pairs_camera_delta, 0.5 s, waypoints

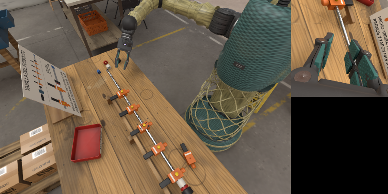R -143 -186 893, -24 94 22, -97 -21 -15, 36. Base. Camera 734, -4 -61 -79

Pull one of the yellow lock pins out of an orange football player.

position x=+14 y=+62 z=-43 rotation rx=-26.5 ry=+7.8 rz=+17.8 | base forward=+0 left=+0 turn_left=+0.0
